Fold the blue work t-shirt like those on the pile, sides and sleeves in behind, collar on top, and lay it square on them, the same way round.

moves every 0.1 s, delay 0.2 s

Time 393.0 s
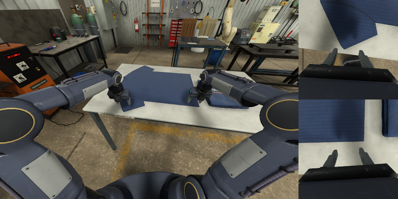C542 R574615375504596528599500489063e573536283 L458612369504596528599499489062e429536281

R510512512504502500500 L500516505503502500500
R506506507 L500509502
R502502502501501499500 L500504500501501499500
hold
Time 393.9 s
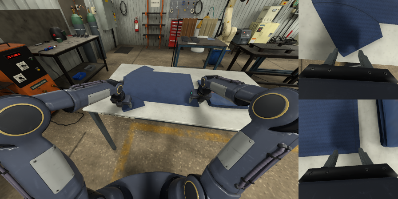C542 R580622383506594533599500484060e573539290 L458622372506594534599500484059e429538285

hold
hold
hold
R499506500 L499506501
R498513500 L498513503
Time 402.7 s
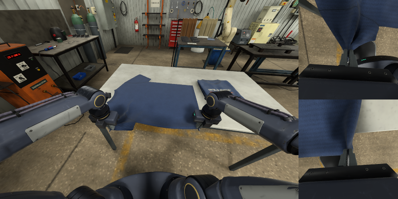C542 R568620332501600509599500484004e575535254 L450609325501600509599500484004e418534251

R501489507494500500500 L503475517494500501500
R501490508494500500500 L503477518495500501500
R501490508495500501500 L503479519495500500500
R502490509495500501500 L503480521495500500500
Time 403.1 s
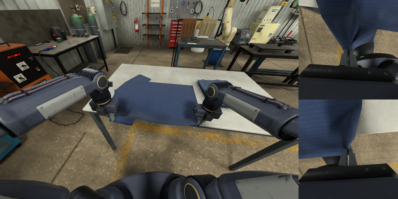C542 R568615335500600502599500484004e575534259 L451599331500600501599500484004e420533259

R502491509496500501500 L503481522496500501500
R501492510496500501500 L503482522496500501500
R501492510496500500500 L504484524496500501500
R502494511496500500500 L504488525496500501500
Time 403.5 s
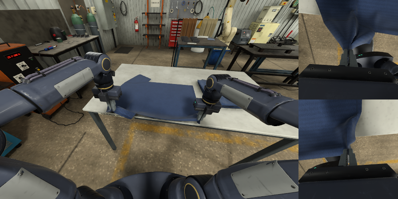C542 R569611339499600494599500484004e574534268 L453589341499600493599500484004e427534274

R502495511496500501500 L504490526496500501500
R502497511495500501500 L504494527496500500500
R502498511495500500500 L504497527496500500500
R501499508497500500500 L502500519497500501500
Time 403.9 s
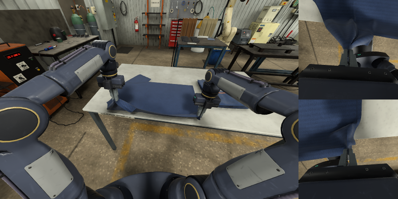C542 R570609344498599487599500484004e573535276 L455584353498599487599500484004e433539289

R501499505498500500500 L501500511498500501500
R500499502 L501499506499500500500
R500499502499500500500 L501499506499500500500
R500499502 L500500506499500500500
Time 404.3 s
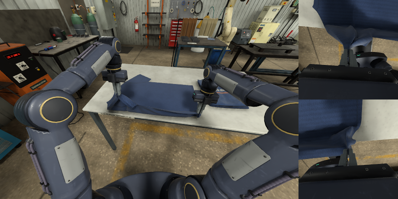C542 R570609348497598482599500485004e573536281 L456584360497598482599500484004e437543297

R501500503499500500500 L500502506498500500500e518504508
R500499503499500500500 L500502506e532502505
R501499504498500500500 L502498505e533502502
R501499507497500501500 L501496502e519501501
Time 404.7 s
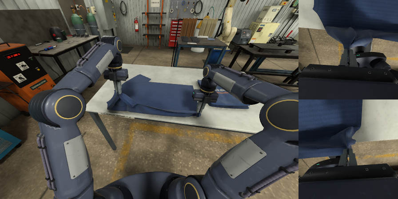C542 R571609349497598481599500485004e572536283 L456585363497598480599499485004e445545300

R501500509496500501500 L499498500501500500500e506501501
R500500505 Le500501500
L499499499
hold
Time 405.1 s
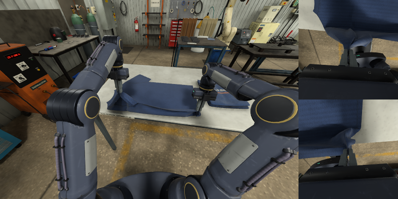C542 R571609352496597477599500485004e572538288 L457584365497598480599500484004e450545300

hold
hold
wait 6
R499499498 L499500497 B501500499
R498499498 L498500496 B502500499
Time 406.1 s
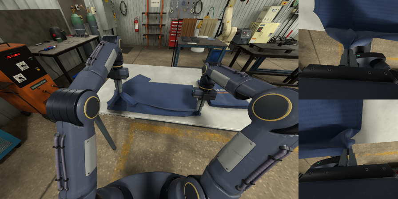C542 R571608352496597476599500485004e572538289 L457584365497598481599500484004e450545300

R497499497 L497499495 B503500498
R497499496 L497499494500499500500 B504499497
R497499495500499500500 L497499492 B506499496
R496499495 L496499491 B507499496
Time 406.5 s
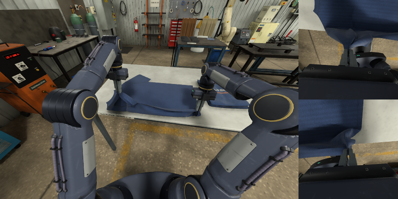C542 R570608352496597476599500485004e572538288 L456584363497598481599500485004e449544299

R495499494500499500500 L494499489500499500500 B508499495
R495499493500499500500 L494500488 B508499494
R495499492500499500500 L494499487500498500500 B509499493
R493499492500498500500 L493499486 B511498493
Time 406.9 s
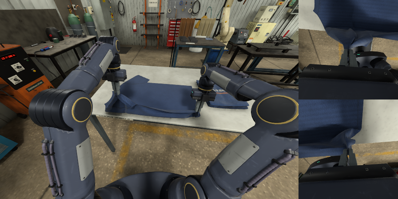C542 R569608350496597476599500486004e572537286 L454584360497598480599500486004e447541294

R493499492 L493499485500499500500 B512498492
R493499491500498500500 L492499484500498500500 B513498491
R493499489500498500500 L492499482500498500500 B513498491
R492499489500498500500 L492499481500498500500 B514498491
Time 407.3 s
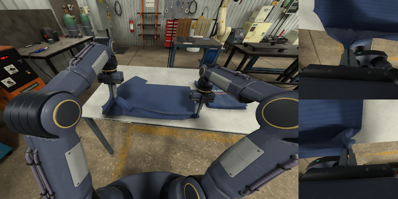C542 R566608347497597476599500488004e571536284 L452584354498598480599500488004e444538288

R492500489500498500500 L492500481500498500500 B514498490
R492499489500498500500 L491499480500498500500 B515498489
R492499488500498500500 L491499479500498500500 B516498489
R491499488500498500500 L491499479500498500500 B516498489
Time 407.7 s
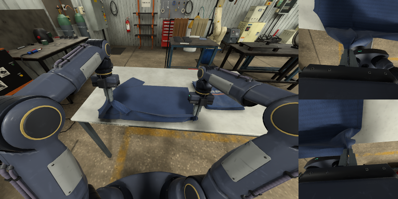C542 R563608342498597476600500492004e572535280 L448584346498598480600500492004e440535280

R491499487500498500500 L491499478500498500500 B517497489
R492500487500497500500 L492499477500498500500 B517497489
R492499487 L492499477500497500500 B517497488
R491499487500498500500 L491499477500497500500 B517498488
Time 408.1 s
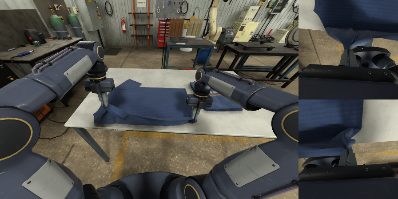C542 R559608337499597476600500495004e572535275 L444584336499598481600500495004e434532270

R492499486500498500500 L492499477500498500500 B518498488
R492500486500497500500 L492499477500498500500 B518498488
R492500487500497500500 L493500477500498500500 B517497489
R492499486 L492499476500498500500 B517497489
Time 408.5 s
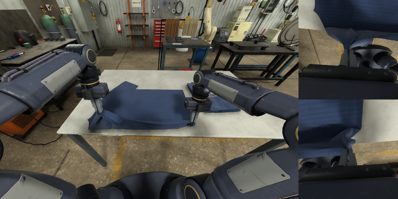C542 R556608331499597476600500499004e573534271 L441584327500598481600500499004e428532261

R492499486500498500500 L493499477500497500500 B517497488
R493499487500497500500 L493499479 B516498488
R493499487 L494499478499498500500 B516498489
R493499487500498500500 L494499478499498499500 B516498490
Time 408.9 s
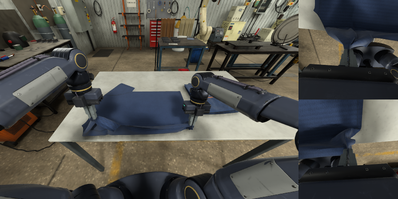C542 R553608327500597476600500502004e574534267 L438584319500598481600500502004e422532254

R494500488500498500500 L495500480500498500500 B515498490
R494500489500498500500 L495500481500498500500 B514498491
R494499489500498500500 L495499481500498500500 B513498491
R495499490 L496499483 B512498491
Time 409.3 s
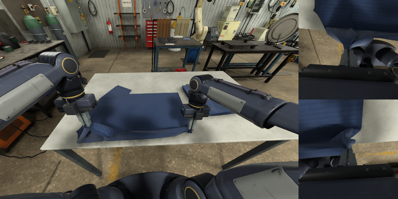C542 R550608322501597476600500505004e575534264 L436584310501598480600500505004e416534246

R496499489500499500500 L496499483500498500500 B512498491
R496500490500498500500 L496499484 B512498493
R496500492 L497500486500499500500 B510499494
R496500493500499500500 L498500488500499500500 B509499494
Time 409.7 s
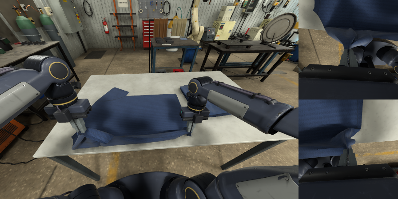C542 R548608317502597476600500508004e576534261 L433584303502598480600500508004e410538240

R497499492500499500500 L498499488 B508499494
R498499494 L498499490500499500500 B507499495
R498499495500499500500 L498499491 B506499496
R498500496 L499500493500499500500 B505499497
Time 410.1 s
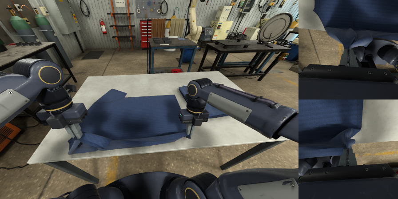C542 R546608315502597476600500509004e576535259 L432584298502598481600500509004e407540237

R499500497 L499500495 B503500498
L499499496 B502500498
R500499498
hold
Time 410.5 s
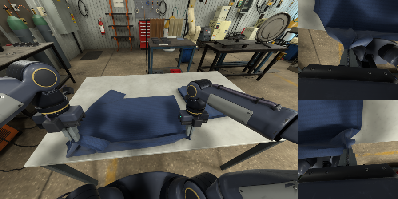C542 R546608314502597476600500510004e576535258 L432584296502598480600500510004e406541235

hold
R500500499
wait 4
R500500501499500500500 L500500503
R500500503498500500500 L499500508
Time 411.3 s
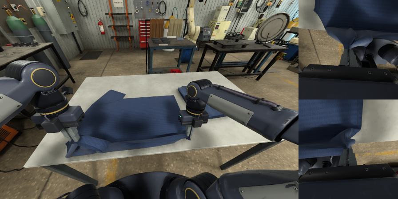C542 R546608313502597476600500510004e576535258 L432584296502598481600500510004e405541235

R500501505497500500500 L499501514499500500500
R500501507496500499500 L499502518498500500500
R500502509495500499500 L498504523498500500500
R500503509495500499500 L498505525498500500500
